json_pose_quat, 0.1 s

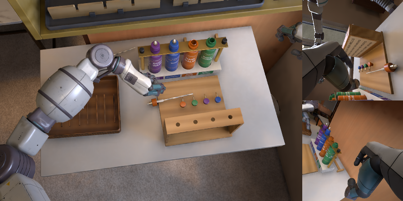R 737 -471 269, 23 21 -95, 70 64 31, 28, tips 24 24 133, 25 91 135, 9 54 93. L 697 3 160, 24 -65 -72, 85 51 -17, 24, tips 22 -27 154, 22 -90 155, 8 -54 92. Base. Camera 263 77 1195, 33 -4 -94, -13 -99 0
{"right": {"position": [0.737, -0.471, 0.269], "rotation": [0.066, 0.400, 0.903, 0.143], "gripper": 0.028, "thumb": [0.024, 0.024, 0.133], "index": [0.025, 0.091, 0.135], "middle": [0.009, 0.054, 0.093]}, "left": {"position": [0.697, 0.003, 0.160], "rotation": [0.277, 0.431, 0.823, -0.247], "gripper": 0.024, "thumb": [0.022, -0.027, 0.154], "index": [0.022, -0.090, 0.155], "middle": [0.008, -0.054, 0.092]}, "base": [0.000, 0.000, 0.000]}

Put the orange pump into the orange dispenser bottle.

{"right": {"thumb": [0.024, 0.025, 0.133], "index": [0.024, 0.092, 0.135]}, "left": {"position": [0.690, 0.018, 0.119], "rotation": [0.240, 0.496, 0.787, -0.279], "thumb": [0.021, -0.027, 0.154], "index": [0.022, -0.089, 0.155]}}
